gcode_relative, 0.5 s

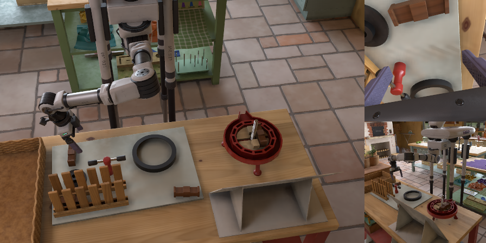R 559 -275 131, 1 31 -95, -100 3 0, 110. Base. Camera 1698 -50 1439, -66 11 -74, 16 99 0

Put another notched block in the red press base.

G91 G1 X-6.0 Y-59.6 Z-45.9 A1.4 B-0.2 C0.3 S110.0
